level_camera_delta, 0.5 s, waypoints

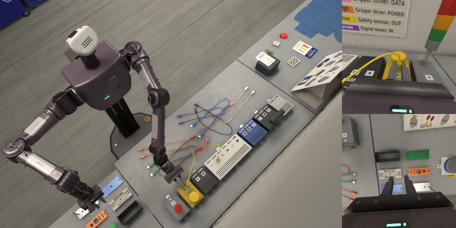R -484 1225 146, 16 97 -18, -74 0 -67, 30. L -60 1347 238, 64 27 -72, -74 0 -67, 12. Base. Camera 1438, -9 88 46, 99 10 0

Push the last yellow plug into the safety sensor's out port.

R500500500500501500500 L500501501500500500488 B500500500
